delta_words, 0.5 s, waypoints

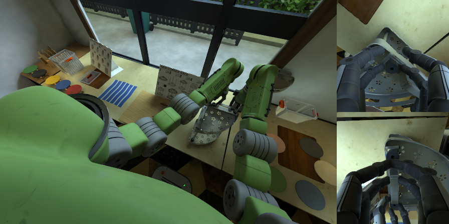R 395 568 381, 0 100 0, -43 0 -90, 0, tips 18 -7 142, 18 3 141, -18 15 146, -18 -11 145. L 290 586 443, -1 100 0, 96 1 26, 30, tips 18 23 147, 18 -22 147, -18 -23 147, -18 22 146. Base. Camera 905, 0 85 53, 100 0 0

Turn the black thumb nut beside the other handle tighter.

R right 0t500494502i500506503m500493498r500506498 L left 12 near 8 ccw 38 open 1t500500500i500500500m500500500r500501501 B500500500
